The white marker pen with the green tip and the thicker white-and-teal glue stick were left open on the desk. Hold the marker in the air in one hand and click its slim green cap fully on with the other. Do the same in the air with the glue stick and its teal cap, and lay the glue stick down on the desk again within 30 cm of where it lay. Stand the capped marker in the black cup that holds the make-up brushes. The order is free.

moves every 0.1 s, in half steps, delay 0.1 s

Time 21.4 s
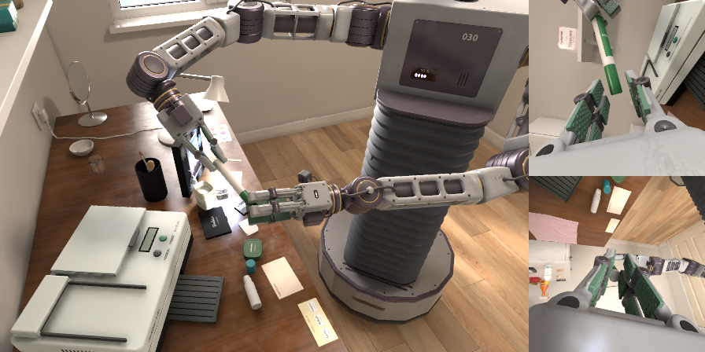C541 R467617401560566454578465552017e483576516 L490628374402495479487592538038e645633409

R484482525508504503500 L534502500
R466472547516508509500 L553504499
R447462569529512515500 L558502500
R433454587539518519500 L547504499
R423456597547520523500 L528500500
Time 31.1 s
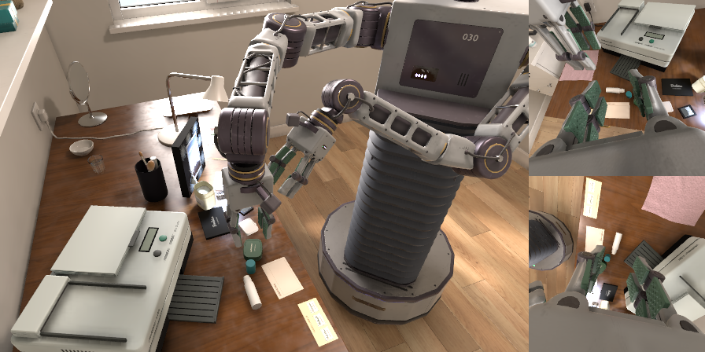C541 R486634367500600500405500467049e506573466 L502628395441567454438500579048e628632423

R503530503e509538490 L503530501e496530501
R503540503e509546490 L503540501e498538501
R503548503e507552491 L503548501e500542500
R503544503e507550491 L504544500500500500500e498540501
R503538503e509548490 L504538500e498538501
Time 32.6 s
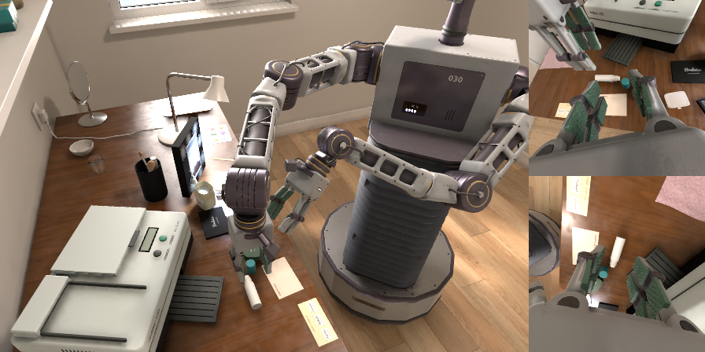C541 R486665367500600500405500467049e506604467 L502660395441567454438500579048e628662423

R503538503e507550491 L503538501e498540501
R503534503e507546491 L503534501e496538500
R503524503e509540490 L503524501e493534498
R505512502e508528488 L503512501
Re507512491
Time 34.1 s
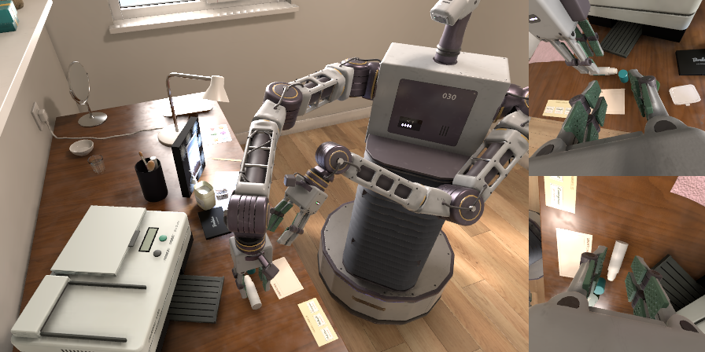C541 R486683367500600500405500467043e506619466 L502671395441567454438500579048e628674423

R503544501
R503532501
R503516503
R503508503
hold
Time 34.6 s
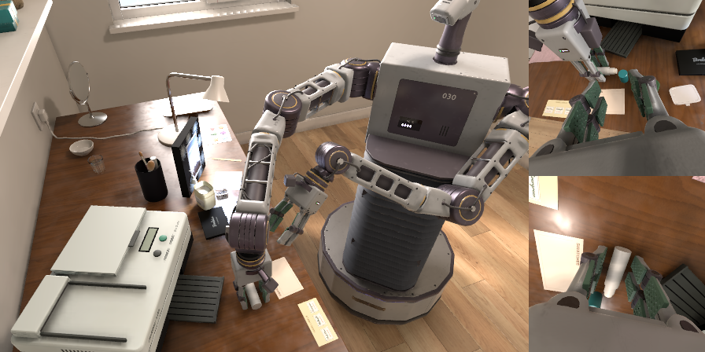C541 R486694367500600500405500467043e507624465 L502671395441567454438500579048e628674423

hold
hold
R503496501500500500460
R503496501500500500460
R503496503500500500460
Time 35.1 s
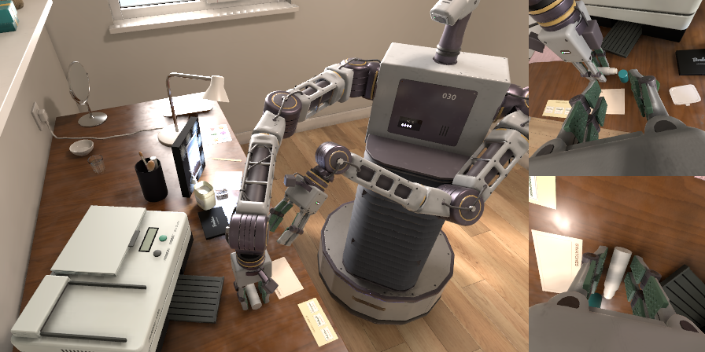C541 R485694367500600500405500467034e507624465 L502671395441567454438500579048e628674423

hold
hold
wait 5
R503482501
R504466500e510486492
R510438503500498504500e504470494
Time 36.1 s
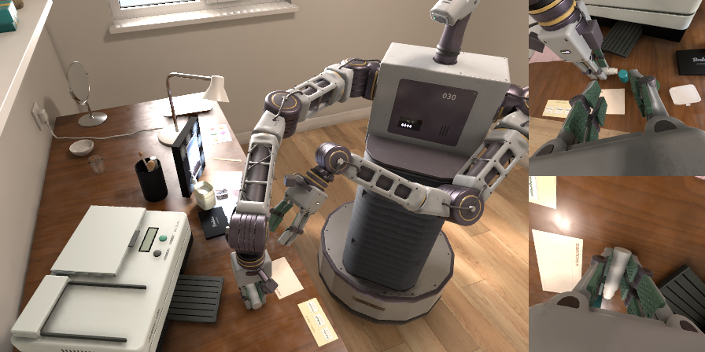C541 R485694367500600500405500467023e506624465 L502671395441567454438500579048e628674423

R520416503502496510500e506460498
R541398502506494521500e515446490
R562390500511490534500
R583386499515486546500 L504496500
R593388497517486551500 L502496499
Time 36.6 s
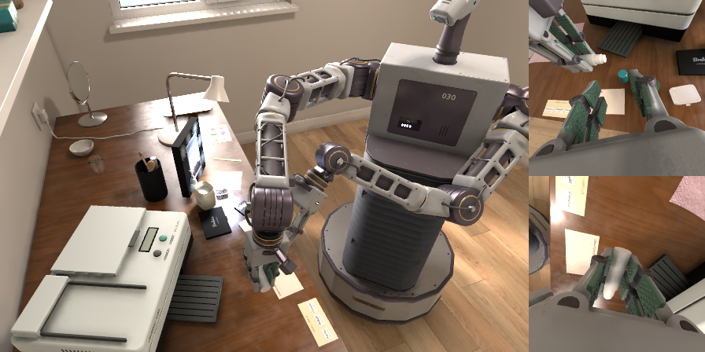C541 R493673367486599503408488463023e508611466 L502671395442567454438500579048e628674423

R591396498518486553500e572436460 L487498494e490478491
R583408499514486548500e573444462 L466496485e480454482
R559432499511490534500 L448496475e471432479
R539456500508494522500 L435496469e459412483
R520476501504498511500 L436496466500500500500e459410494
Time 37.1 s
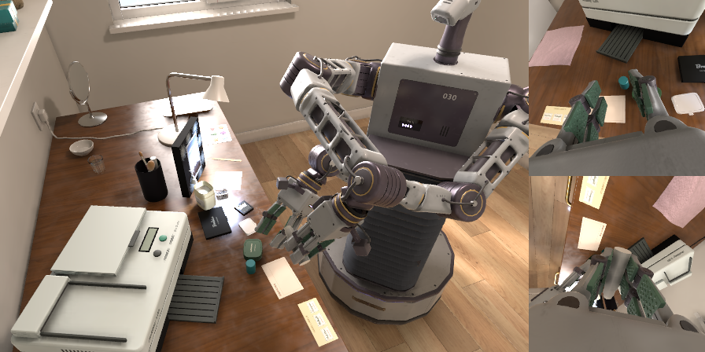C541 R513649366446584509425458449023e522595460 L496671392442567454438500579048e624666420

R511488500 L450494474e465426505
R505494502501500502500 L470494483e477452507
hold
hold
R503496501 L504494500
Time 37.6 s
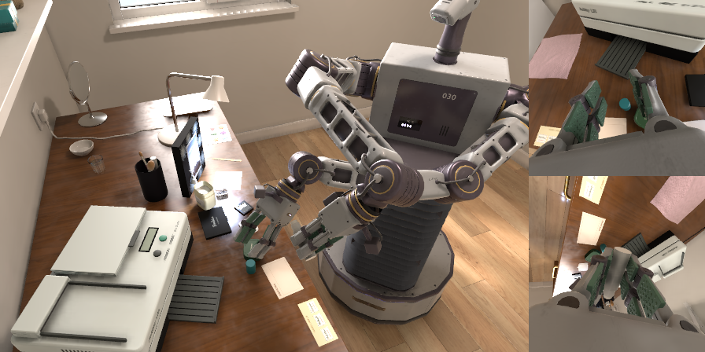C541 R515646366442581510428455447023e525593459 L485671386442567454438500578048e617650420

hold
hold
hold
R501498502
hold
hold
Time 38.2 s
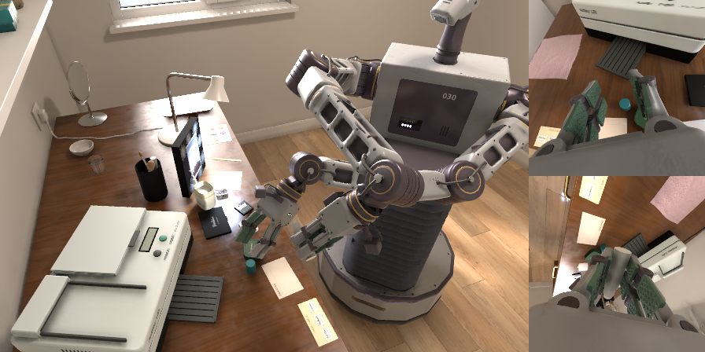C541 R515646366442581510428455448023e525593459 L485670386442567454438500579048e617650419

hold
L500504500500500500485
L500514500
L497532499
L497544499e498504505
L499554498e498502501
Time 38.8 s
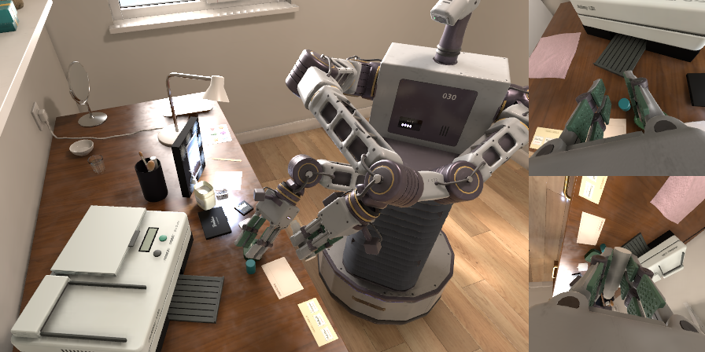C541 R515646366442581510428455448023e525593459 L484674385442567454438500579033e617651420

L502552499e501506502
L504542500
L503530501
L503518501
L503508503
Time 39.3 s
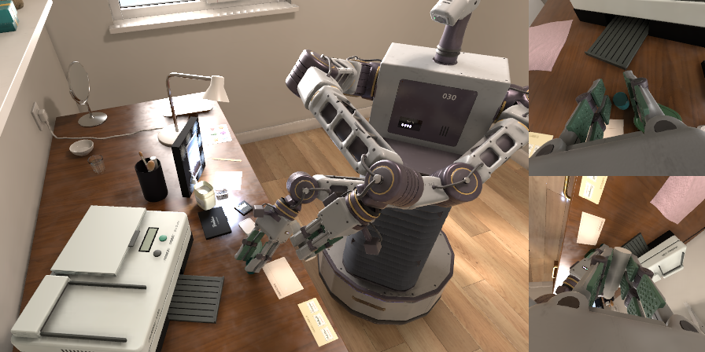C541 R515646366442581510428455448023e525593459 L483687385442567454438500579033e617654421

hold
hold
hold
L503496501500500500467
hold
hold
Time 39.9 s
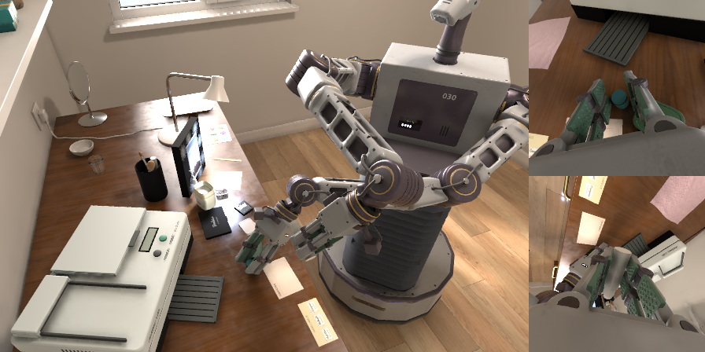C541 R515646366442581510428455448023e525593459 L483688385442567454438500579032e617654421

hold
hold
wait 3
L504484500
L504470500498500501500
L504448500496500500500
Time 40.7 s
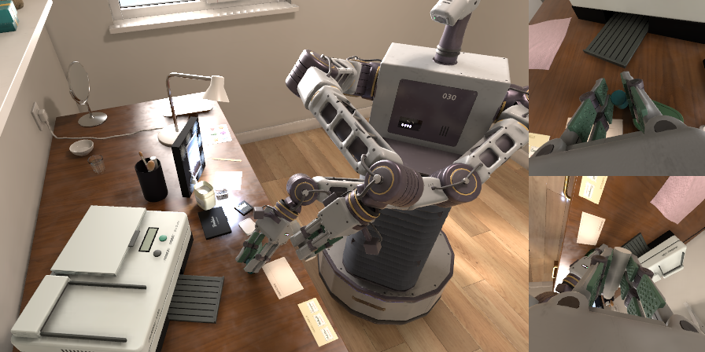C541 R515646366442581510428455448023e525593459 L484687385442567454438500579025e617654421

L506430504493500498500
L514420508481500494500
L522422509469502490500
L528426511454502485500
L532430511444504483500
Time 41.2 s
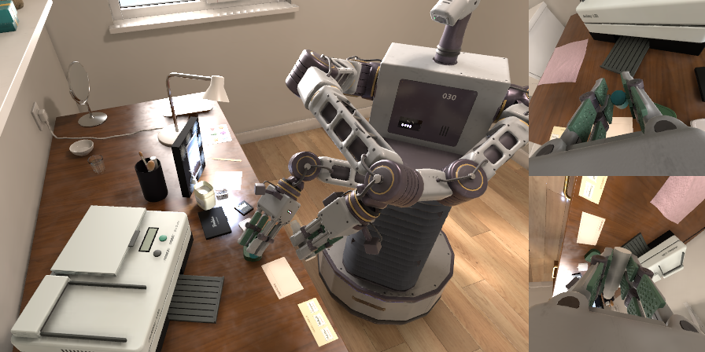C541 R515646366442581510428455448023e525593459 L486669386444561444440516578025e618649418

L534432515440504482500e506464481
L535434514440502482500
L535432513440502482500
L535432514442504481500
L537430514440504482500
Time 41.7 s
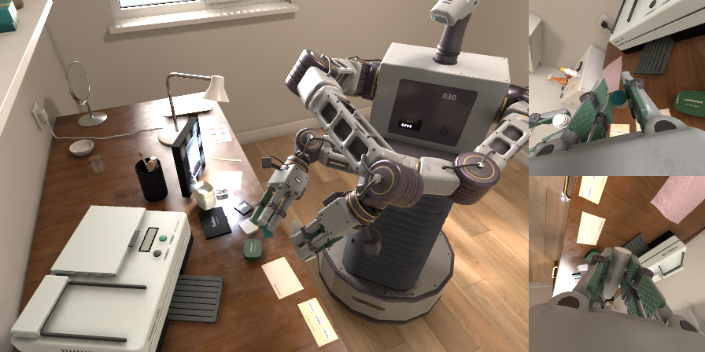C541 R515646366442581510428455448023e525593459 L493654390450537422448559562025e620641413

L535432514440502482500
L533440509445502484500
L530452501454502485500
L527472488468502489500e516474481
Re503506497 L524488478481500494500e519484482
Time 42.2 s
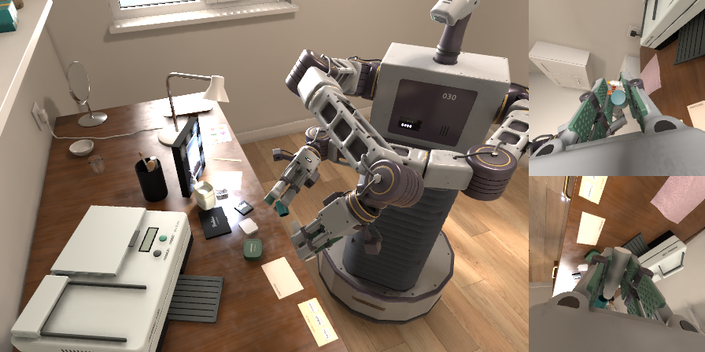C541 R515646366442581510428455448023e525593459 L502638393451503413462589524025e624631407

L518496478
L511506485497500499500
L505498492
hold
hold
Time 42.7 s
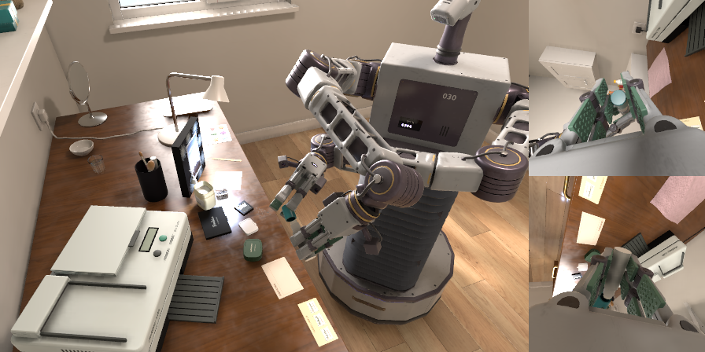C541 R515646366442581510428455448023e525593459 L505638388450498413464591519025e627629404

hold
L504496499
L505494496
L507494491
L507494491
L507496491
L506498493
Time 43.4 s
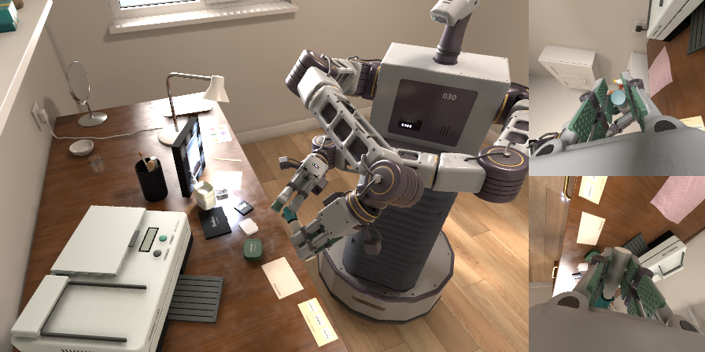C541 R515646366442581510428455448023e525593459 L506637387450498413464591519025e628629403

L506500493
L507500495
L509500496
L509500496
L505500496
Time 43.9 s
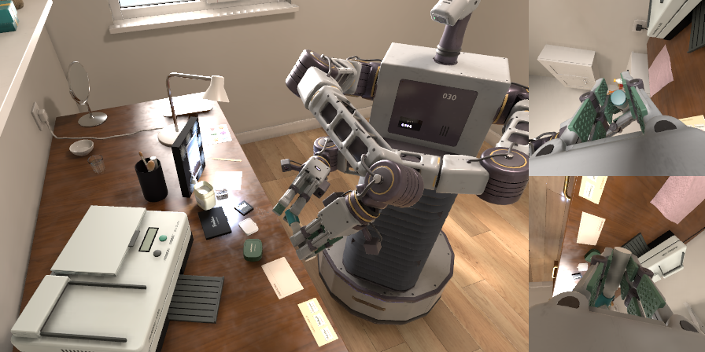C541 R515646366442581510428455448023e525593459 L507638385450498413464591519025e630630402

L502498495
L500496496
L500496496
L500496494502496499500
L500496494504490499500
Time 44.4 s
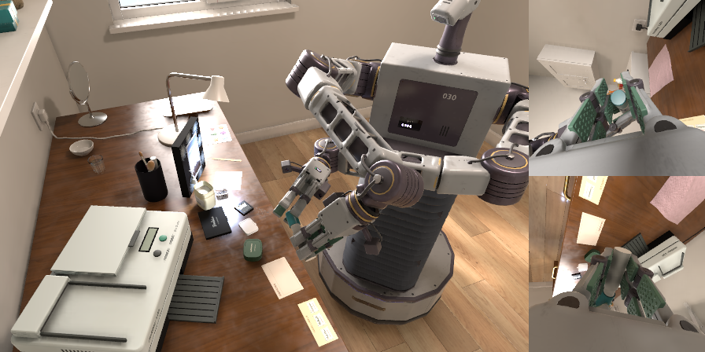C541 R515646366442581510428455447023e525593459 L507638384450498413464591519025e630630402

L499496492506488498500
L501496491506486498500
L503498490506488498500
L505498490506488498500
L507500489504492499500
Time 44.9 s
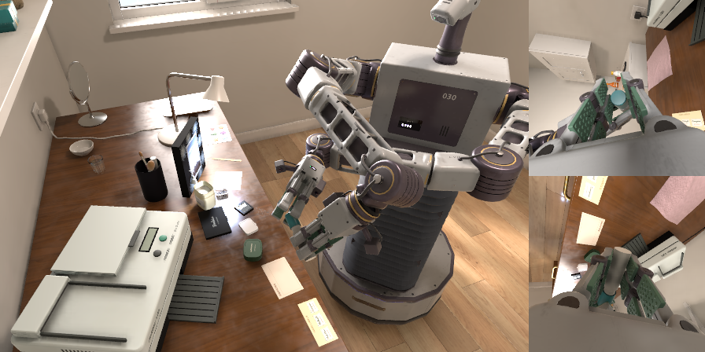C541 R515646366442581510428455447023e525593459 L506638383459503409464591519025e625630406

L507500489
L508500488
L508500488
L508500488
L508500488500498500500
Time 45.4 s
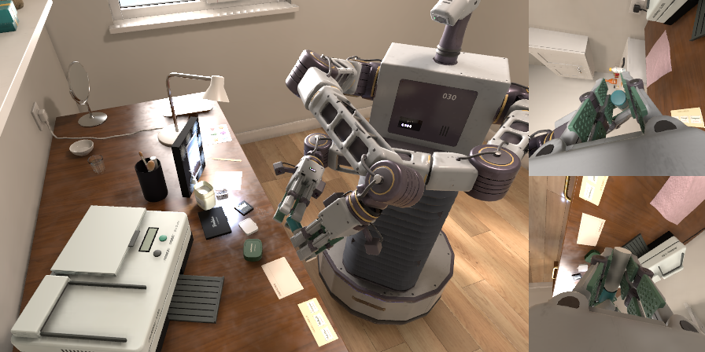C541 R515646366442581510428455448023e525593459 L507639381462505408464591520025e625631406

L508500486
L509502484
L509502484
L510502481e503500497
R503496501500500500500 L503496501e497502503
